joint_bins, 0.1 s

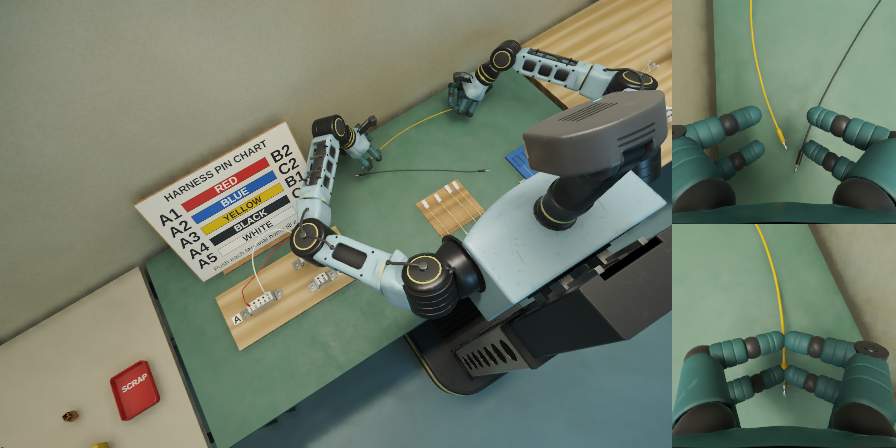R joints 50 56 -59 87 92 -62 43, 546 -235 28, 22 48 -85, 92 -40 1, 0, tips 19 -6 109, 19 7 109, -19 7 109, -19 -7 109. L joints 65 34 -69 79 95 -73 33, 537 71 65, -4 -53 -85, -100 7 0, 36, tips 19 26 110, 19 -26 111, -19 -26 110, -19 26 111. Torso joints 638. Base. Camera -29 396 1056, 39 -11 -92, -51 -85 -12

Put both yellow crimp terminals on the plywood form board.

128 128 128 128 128 128 128 0 128 128 128 128 128 128 128 128 128 128 128 128 126 129 127 130 125 132 133 35 128 128 128 128 129 128 128 128 128 128 128 128 128 128 128 128
